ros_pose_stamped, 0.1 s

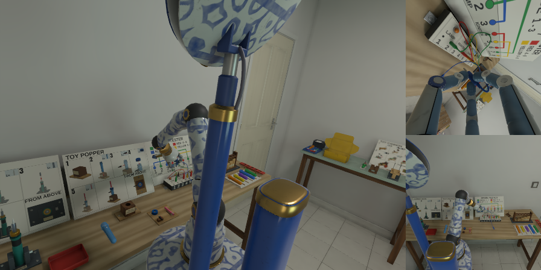R 565 -261 188, 25 -70 -67, 23 -63 74, 12, tips 0 -20 147, 12 1 142, -10 1 142. Base. Camera -317 469 711, 66 -69 -29, -69 -71 13
pose: {position: {x: 0.5649, y: -0.2611, z: 0.1883}, orientation: {x: 0.899, y: 0.160, z: 0.069, w: 0.401}}
gripper: {position: 0.0116}
thumb: {thumb_x: 0.0000, thumb_y: -0.0196, thumb_z: 0.1472}
index: {index_x: 0.0118, index_y: 0.0011, index_z: 0.1425}
middle: {middle_x: -0.0099, middle_y: 0.0008, middle_z: 0.1423}
base: {forward: 0.0000, left: 0.0000, turn_left: 0.000}

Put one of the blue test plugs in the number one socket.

pose: {position: {x: 0.5787, y: -0.2481, z: 0.1313}, orientation: {x: 0.899, y: 0.162, z: 0.072, w: 0.401}}
gripper: {position: 0.0000}
thumb: {thumb_x: 0.0000, thumb_y: -0.0195, thumb_z: 0.1472}
index: {index_x: -0.0033, index_y: -0.0005, index_z: 0.1348}
middle: {middle_x: 0.0051, middle_y: -0.0010, middle_z: 0.1344}
